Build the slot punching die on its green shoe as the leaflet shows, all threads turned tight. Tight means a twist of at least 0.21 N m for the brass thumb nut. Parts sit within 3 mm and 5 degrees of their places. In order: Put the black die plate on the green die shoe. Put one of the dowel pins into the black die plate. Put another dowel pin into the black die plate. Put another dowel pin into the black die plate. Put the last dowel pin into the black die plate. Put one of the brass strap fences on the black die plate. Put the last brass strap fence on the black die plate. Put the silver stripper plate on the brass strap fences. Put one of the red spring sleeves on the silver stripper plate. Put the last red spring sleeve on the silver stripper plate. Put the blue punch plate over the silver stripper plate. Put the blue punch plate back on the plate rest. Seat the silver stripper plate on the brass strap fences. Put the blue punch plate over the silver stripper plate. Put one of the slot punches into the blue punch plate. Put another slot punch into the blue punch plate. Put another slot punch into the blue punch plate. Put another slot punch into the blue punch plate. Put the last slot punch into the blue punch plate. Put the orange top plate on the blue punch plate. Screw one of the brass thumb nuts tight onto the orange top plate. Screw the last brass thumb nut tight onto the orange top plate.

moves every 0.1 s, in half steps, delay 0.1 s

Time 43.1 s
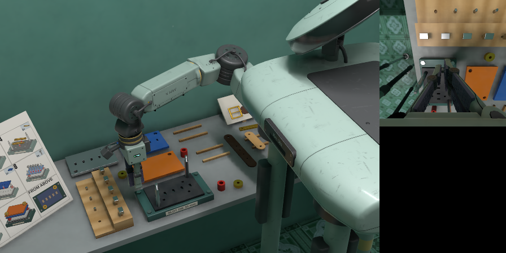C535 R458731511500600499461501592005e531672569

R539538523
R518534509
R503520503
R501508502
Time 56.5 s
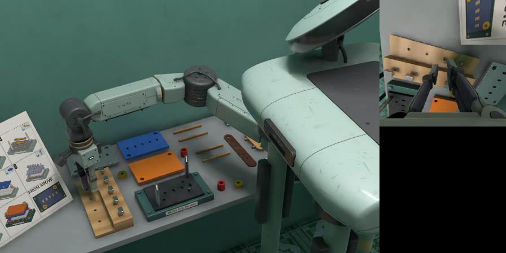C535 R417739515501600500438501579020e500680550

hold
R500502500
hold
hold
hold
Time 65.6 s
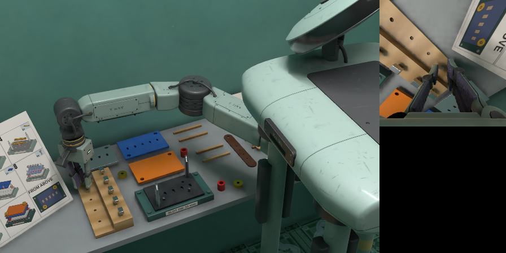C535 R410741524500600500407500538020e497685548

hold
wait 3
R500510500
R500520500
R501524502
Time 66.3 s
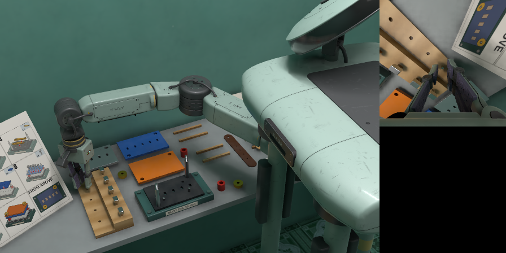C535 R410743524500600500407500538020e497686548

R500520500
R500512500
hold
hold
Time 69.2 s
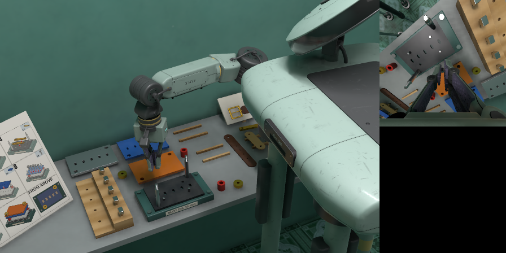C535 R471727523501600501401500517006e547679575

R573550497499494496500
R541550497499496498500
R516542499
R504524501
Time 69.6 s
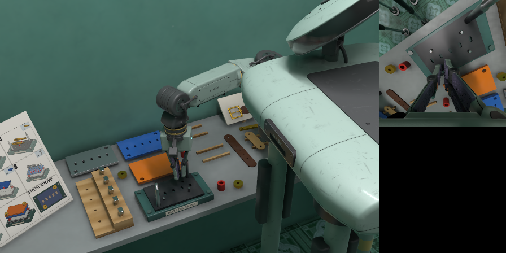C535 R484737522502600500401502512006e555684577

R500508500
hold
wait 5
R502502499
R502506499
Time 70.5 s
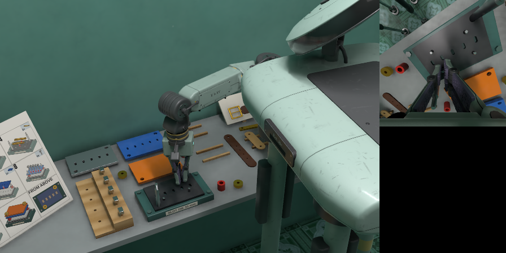C535 R485739522502600500401502512006e555685577

R500506500
R500506500
R500506500
hold
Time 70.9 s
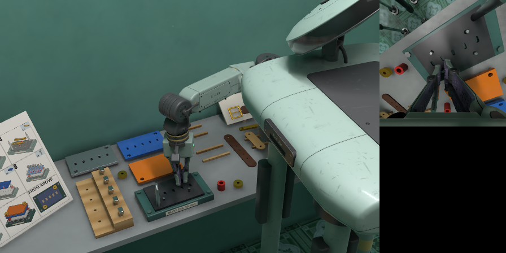C535 R485740522501600500401502512006e555685577

hold
R500510500
R500516500
R500522500
R500524500
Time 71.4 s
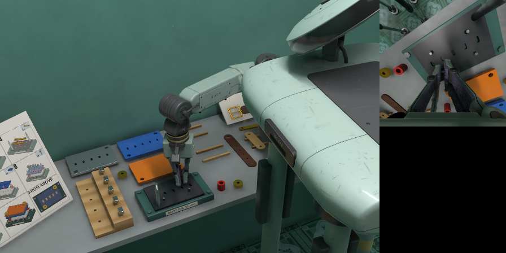C535 R485741522501600500401501512006e555686577

hold
hold
hold
R500508500
R500502500499500498510
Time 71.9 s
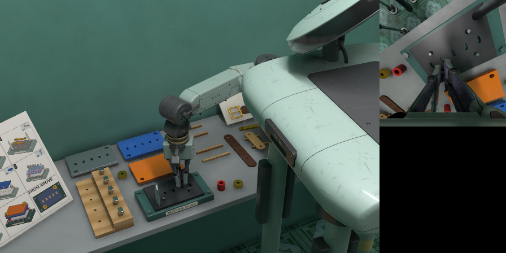C535 R485742522501600500401501512006e555686577

R500500500499500498509
hold
R500500500
hold
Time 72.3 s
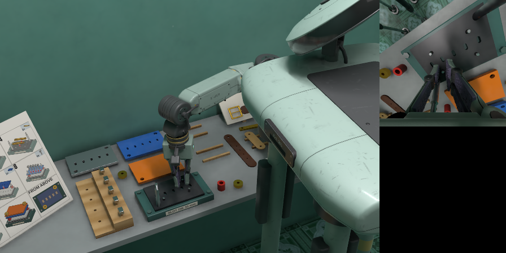C535 R485742522502600500401502512015e555686577

hold
R500478500
R500450500500500500512
R501416502e501466496
R503398503500502500500e506454494
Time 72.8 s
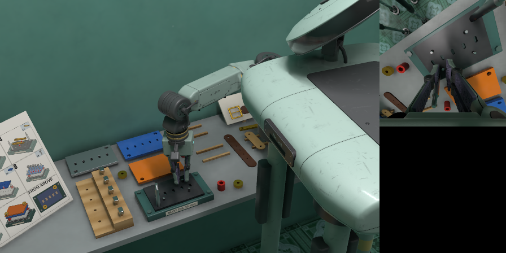C535 R485734522502600500401502512017e555681577

R511394515500506500500e530418484
R523398532500514500500e553420483
R543420553500522500500
R557446572500530500500
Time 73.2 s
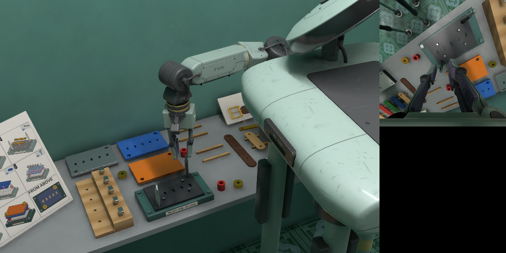C535 R488712527501600500402501519027e566668574

R566474588500538500500
R573494594499542498500e622496479
R575512595499540498500e620490467
R575524594502540499500e607506467
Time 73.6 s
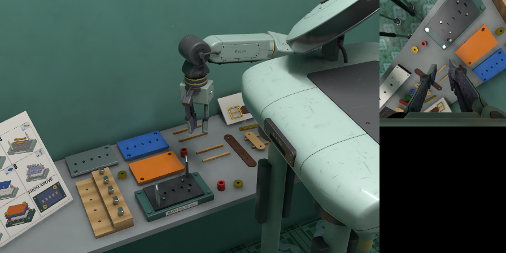C535 R501707543501600499409501542027e584668572

R573534594502540499500e594524472
R571540590500538500500
R569544589502538499500
R571548588502538499500e567502459
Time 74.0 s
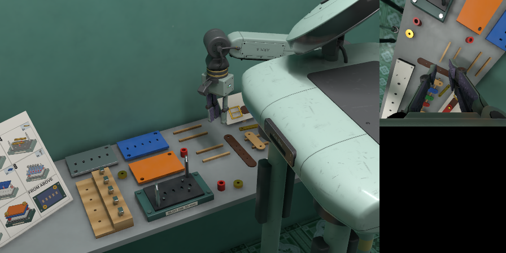C535 R517714563501600498426501567027e605672565

R568552587502538499500e559494460
R568556585502536499500e547512470
R566562586502536499500
R563564585502536499500
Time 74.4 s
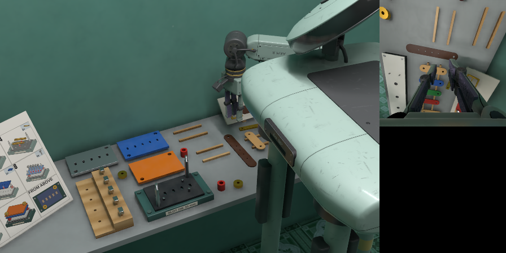C535 R534727585500600499450501587027e620676557

R559566578502534499500
R551566567502528499500
R536556547502520499500
R519540527503512501500
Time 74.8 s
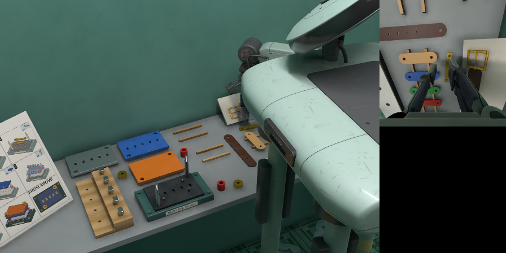C535 R546741600500600498471502596027e624683555

R508522512
R501508504
hold
hold
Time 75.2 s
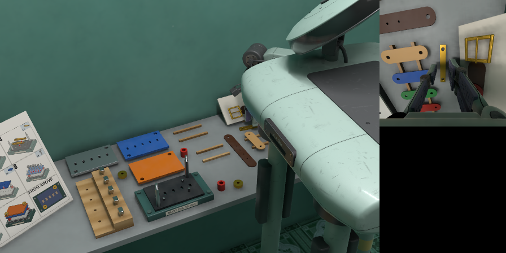C535 R548745603500600499475501597027e625685554

hold
hold
hold
R498510501
R498520501
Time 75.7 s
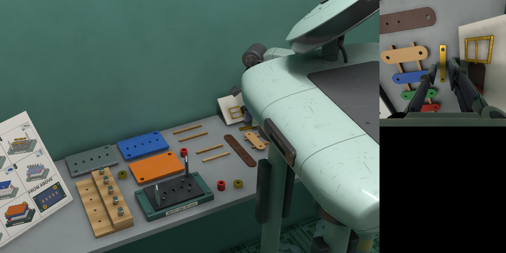C535 R548746603500600499475500597027e624685555

R498524501
R500520500
R500512500
hold
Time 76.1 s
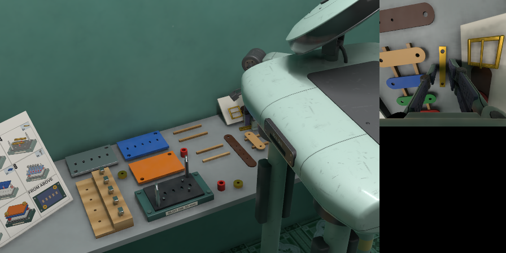C535 R548750603500600499475501597027e624687555

hold
R500500500502500499480
hold
hold
hold
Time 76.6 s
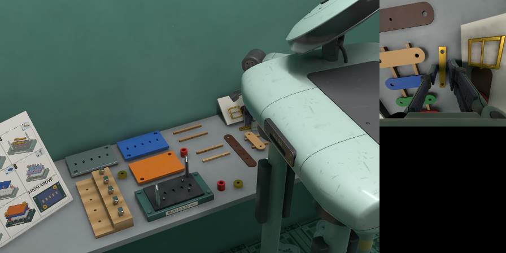C535 R548750603500600500475500597019e625687555

hold
hold
hold
hold
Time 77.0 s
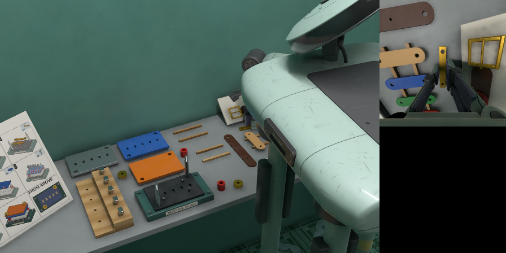C535 R548750603500600500475500597013e625687555

hold
hold
R499478496
R495452491
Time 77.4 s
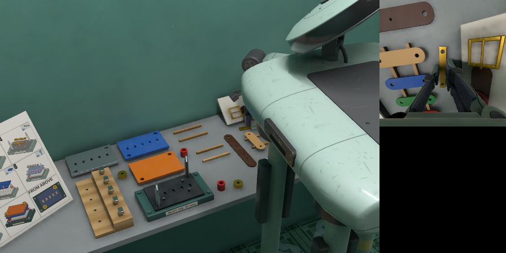C535 R548748602500600500475500597013e625686555

R480432471500498500500
R462428449
R448428431498496501500
R439432417498496501500
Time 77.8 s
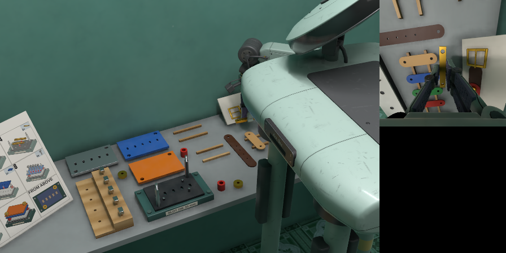C535 R540733593500600500473500596013e623677555

R435442410499496498500
R432448406500496500500
R431454405498496501500
R431458403498496501500
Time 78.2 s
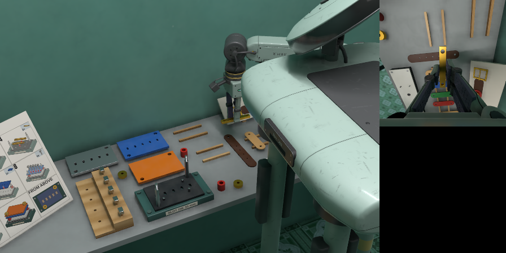C535 R526722573500600501470499595013e615668557

R428462401498496501500
R427468399498496501500e429480534
R428474401498496501500e417496542
R425480398498496501500e405492539
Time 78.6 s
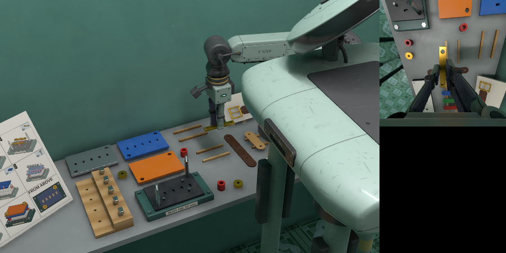C535 R511715552500600501467499594013e600663564

R424488396498496501500e391498540
R425494398498494501500e385500533
R427506399e373510529
R427520399498496501500e373504516
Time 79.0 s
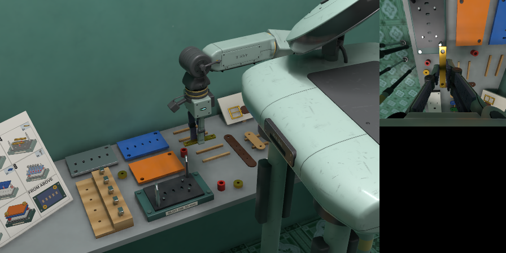C535 R495713530501600500464500593013e575662571

R431540405499496503500e370526513
R439558417501496502500e380536507
R451582434
R467592456498498501500
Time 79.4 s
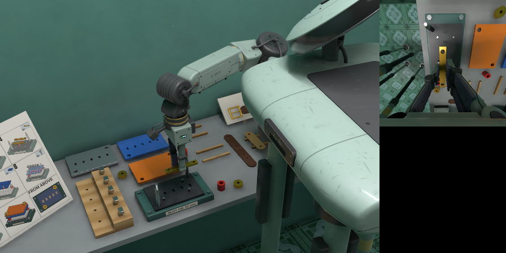C535 R482726512501600501462500592013e549667572

R484578478
R494556494
R498530501
hold
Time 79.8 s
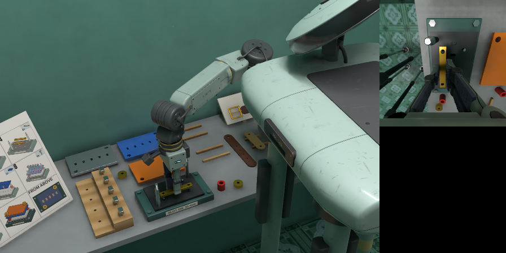C535 R480738509501600500461501592013e544672573

hold
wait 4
R501500502
R501502502501500502500
R500506500
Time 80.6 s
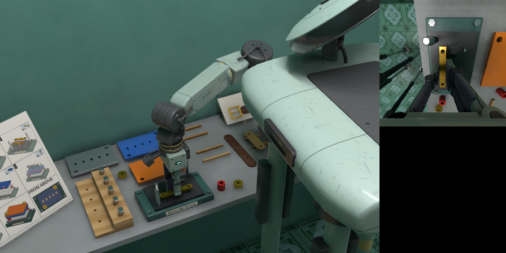C535 R480738509500600500461500592013e544672573

R500510500
R500510500
R500510500
R500510500
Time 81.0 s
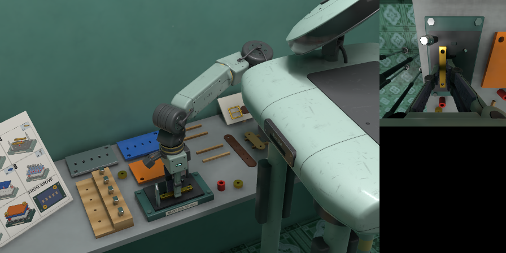C535 R480740509500600500461500592013e544673573

R500508500
hold
hold
R500500500500500500510
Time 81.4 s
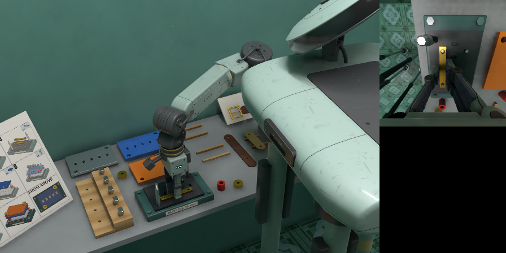C535 R480742509500600500461500592013e544673573

hold
hold
hold
hold
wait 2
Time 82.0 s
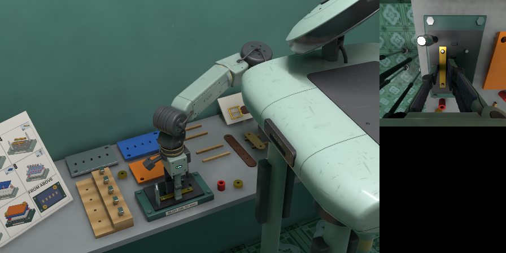C535 R480742509500600500461500592023e544673573

hold
R500476500
R501448502500500500503
R507420508
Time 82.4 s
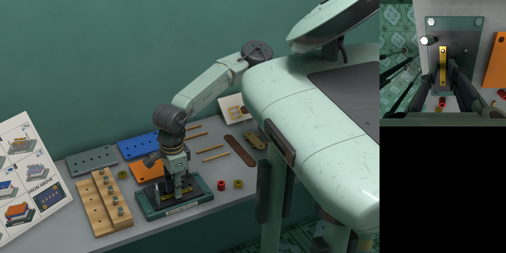C535 R480736509500600500461500592024e545671572

R516410518500498500500
R536412539e565482506
R555424560498498501500
R571444576498496501500
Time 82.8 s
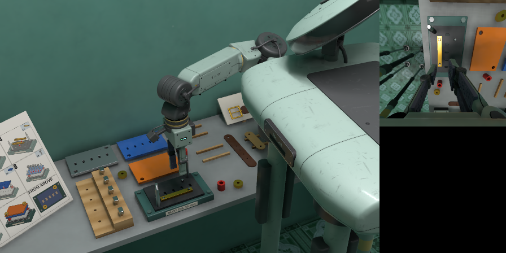C535 R488718517499600499460500592026e559667573

R580460583498496501500
R586474590498496501500e635530496
R590484591500496500500e642518479
R590490591500496500500e644498457
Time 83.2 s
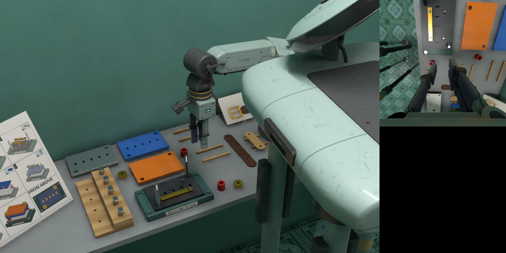C535 R505711535497600498457501590026e587672572

R592496590500496500500e638502447
R591500586498496501500e627502438
R594504587499496503500e618492424
R592506584501496502500e597500429
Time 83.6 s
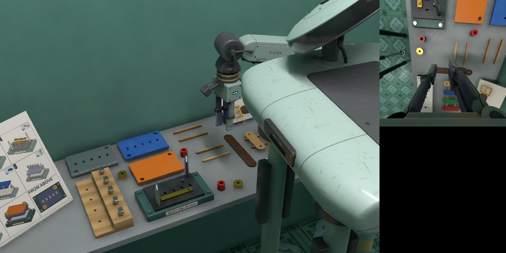C535 R525711554495600496454501589026e616672558

R592510584500496500500e583502431
R593512585500496500500e568510438
R594514583500496500500e557498437
R596516582501496502500e549506444
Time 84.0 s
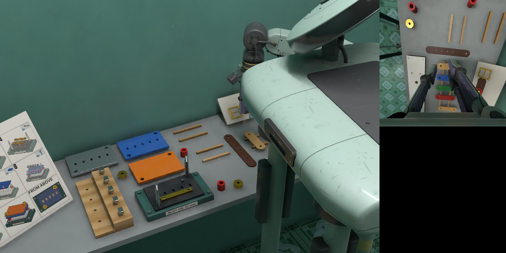C535 R545714572494600495452501588026e631673544

R593516579501496502500e537502452
R596520580e529500459
R595520579500496500500e522508472
R597522580501496502500e516522484
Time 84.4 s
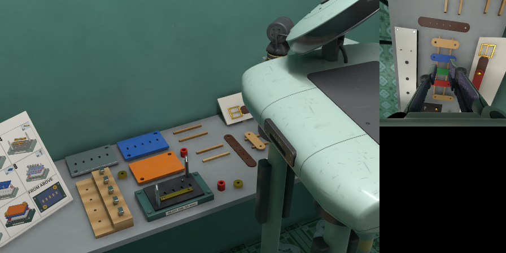C535 R566717589493600494449501586026e638675536

R597526578501496502500e511522490
R599528577500496500500e505498490
R598526575500496500500e499492498
R597526574501496502500
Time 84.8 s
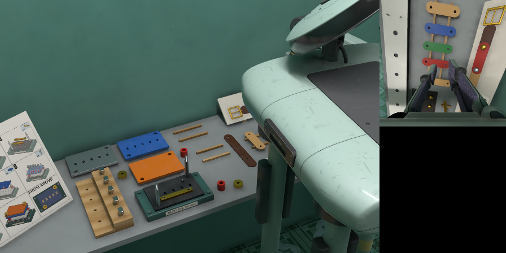C535 R587723605491599493446501584026e640676534

R597530572
R599532573500496500500
R597534572500496500500
R597536572500496500500
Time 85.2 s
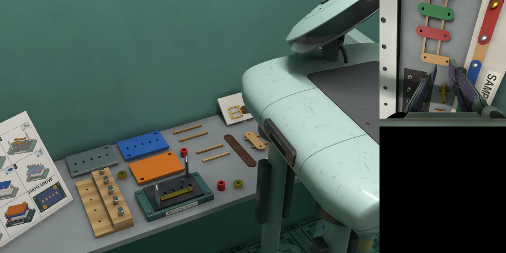C535 R606728619489599492444501583026e639680537

R596538570500496500500
R593540567
R582540559502498499500
R563540545502498499500
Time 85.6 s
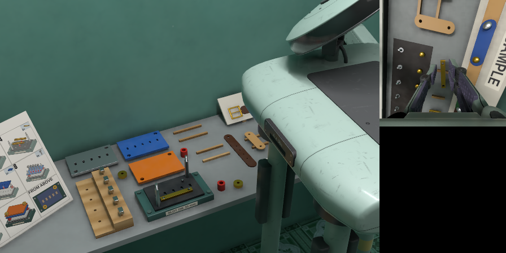C535 R627736632488599491443501582026e632685547

R536532528502498499500
R516518516
R502508508
R499502503
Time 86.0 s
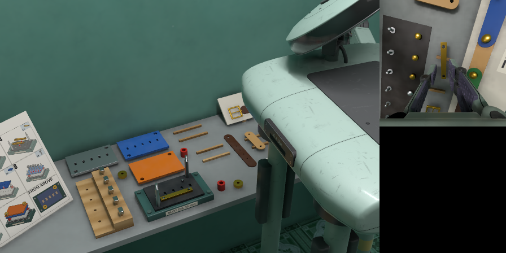C535 R634741637487599491442500581026e626688554

hold
hold
hold
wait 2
R492514496505500496500
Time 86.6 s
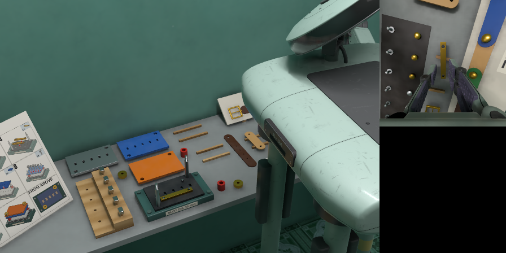C535 R634741638488599491442500581026e626688554

R485528492509498495500
R487532494508498498500
R492528496
R497518499
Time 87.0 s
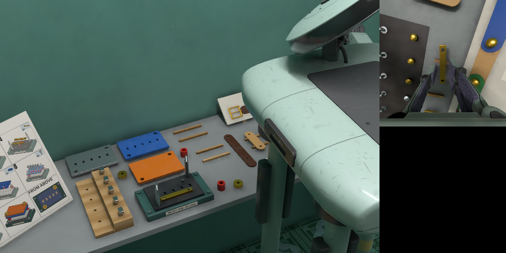C535 R632747636490599496441497581026e631691549

hold
R500504500500500500480
hold
hold
